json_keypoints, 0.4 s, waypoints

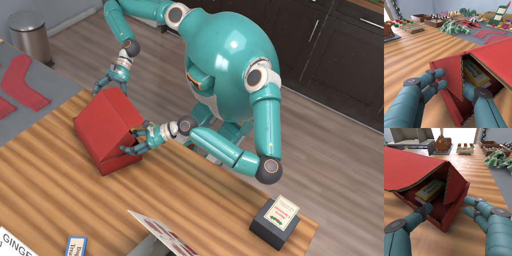R 489 -146 109, 75 41 -52, 49 -87 2, 60, tips 0 -39 146, 12 38 147, -12 38 146. L 549 88 110, 70 -51 -49, -58 -81 1, 2, tips 0 9 144, 12 -13 147, -12 -7 146. Base. Camera 1001 817 1128, -50 -48 -72, -77 63 12
{"right": {"points": [398.4, -195.5, 170.7, 469.1, -111.3, 108.2, 508.2, -181.0, 109.5], "thumb": [0.0, -38.7, 145.7], "index": [11.5, 38.5, 146.5], "middle": [-11.5, 38.2, 146.4]}, "left": {"points": [464.2, 149.9, 169.1, 542.3, 79.5, 110.2, 555.0, 97.2, 109.9], "thumb": [0.0, 8.6, 144.4], "index": [11.5, -13.1, 147.2], "middle": [-11.5, -7.4, 146.0]}, "base": [0.0, 0.0, 0.000]}

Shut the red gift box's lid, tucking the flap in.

{"right": {"points": [407.3, -263.0, 202.9, 454.6, -176.1, 123.9, 504.3, -239.1, 125.3], "thumb": [0.0, -39.0, 145.7], "index": [11.5, 39.2, 146.5], "middle": [-11.5, 38.6, 146.4]}, "left": {"points": [465.9, 150.0, 166.9, 543.1, 79.8, 106.9, 555.0, 95.9, 106.6], "thumb": [0.0, -5.5, 137.2], "index": [11.5, 0.6, 142.3], "middle": [-11.5, 4.1, 140.8]}}
